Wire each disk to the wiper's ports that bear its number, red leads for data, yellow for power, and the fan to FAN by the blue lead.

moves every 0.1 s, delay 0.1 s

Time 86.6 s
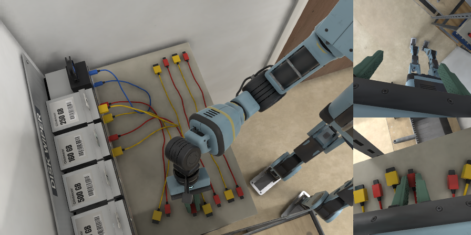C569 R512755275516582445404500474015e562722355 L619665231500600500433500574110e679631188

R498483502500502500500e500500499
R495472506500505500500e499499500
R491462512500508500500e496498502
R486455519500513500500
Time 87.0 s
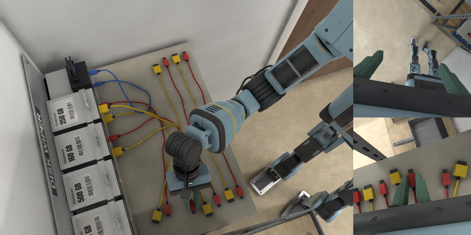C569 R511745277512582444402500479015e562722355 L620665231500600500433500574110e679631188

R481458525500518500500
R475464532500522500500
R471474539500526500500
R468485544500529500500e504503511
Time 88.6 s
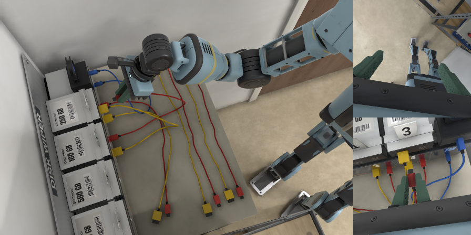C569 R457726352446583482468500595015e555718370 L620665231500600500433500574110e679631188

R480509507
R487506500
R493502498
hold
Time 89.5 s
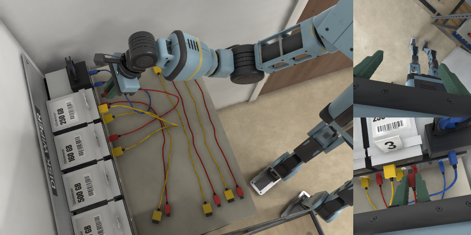C569 R449729355446582482467500595015e549714372 L620665231500600500433500574110e679631188

R492500500
R493500499
R493501498
R493502498
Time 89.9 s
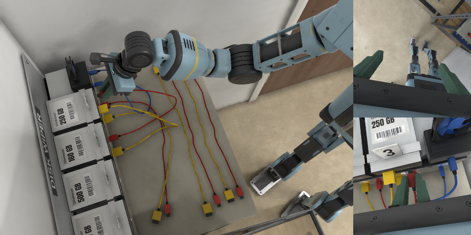C569 R446729354445582481468501595015e548713371 L619665231500600500433500574110e679631188

R492502498
R491502498
R490502497
R487503497
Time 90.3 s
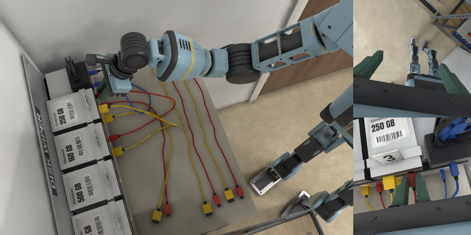C569 R443729354446582481468501595015e545711370 L620665231500600500433500574110e679631188

R486503496
R486503497
hold
R486504497
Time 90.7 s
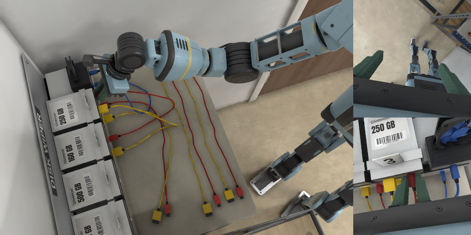C569 R442729353447583481467501595015e543710370 L621665231499600500433500574110e679631188

hold
hold
R492503498e501501495
R498502500
R500502500
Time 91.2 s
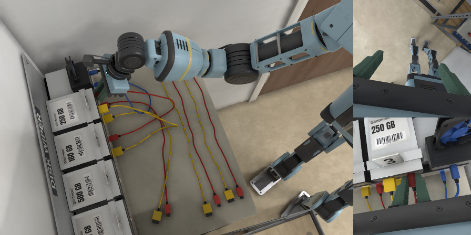C569 R442729353447582481468501595015e544710369 L620665231499600500433500574110e679631188

R501502500
hold
hold
R501501500
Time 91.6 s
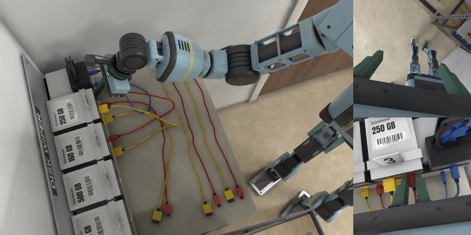C569 R443730353445581481468501595015e545711369 L620665231500600500433500574110e679631188

R501501500500500499500
hold
R501501501500500499510
hold
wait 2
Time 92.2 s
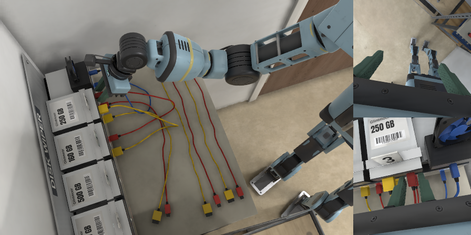C569 R443730354446582481468501595025e545711370 L620665231500600500433500574110e679631188

hold
R502496500
R504492501
R510488503
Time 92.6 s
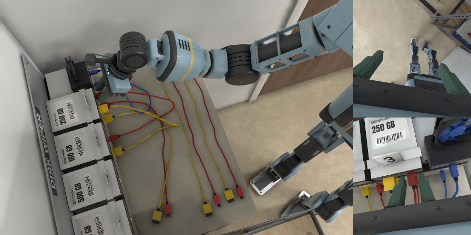C569 R443729354446582481468501595025e545711370 L619665231500600500433500574110e679631188

R517487504500499500507
R527490498500495500500
R534494490500490500500
R537499476500483499500
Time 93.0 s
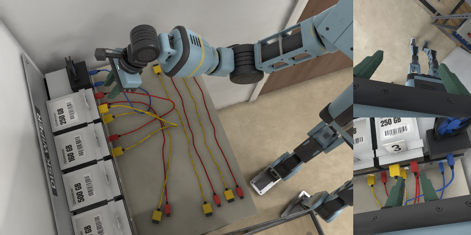C569 R453724354447582478463501593032e549714372 L619665231500600500433500574110e679631188

R538501462500477499500
R539502454500473500500
R539502451500471500500e512508495
R540503450500470499500e509506493
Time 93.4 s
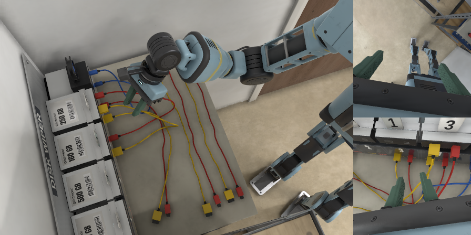C569 R470724338457582461433500575032e557719373 L619665231500600500433500574110e679631188

R540504450500470499500e506504494
R539505451500471499500e505503494
R540507451499471499500e503503492
R540507453499471499500e502502490
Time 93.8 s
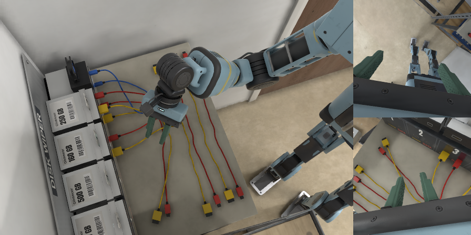C569 R487725316478582447408501538032e560721370 L620665231500600500433500574110e679631188

R540508454500471500500e499500491
R539508454500471500500e493496498
R539513456500472499500e493497496
R536518460500476499500e498500488
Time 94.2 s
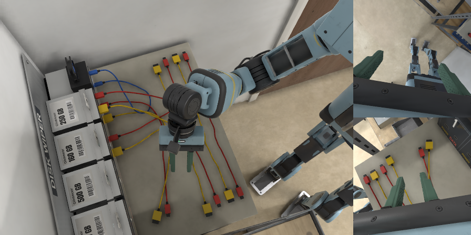C569 R505729296503582443400500495032e560721367 L620665231500600500433500574110e679631188

R533523463500480500500e504502484
R527529469499486500500
R521533476499492500500
R514529485
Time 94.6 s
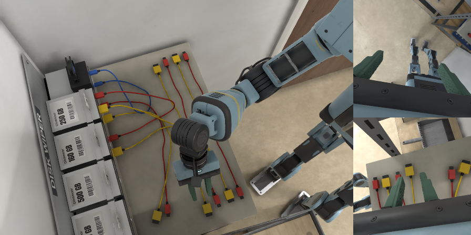C569 R519740281519582445405501469032e561722362 L620665231500600500433500574110e679631188

R507519491
R503510496500500500500
hold
R500500500
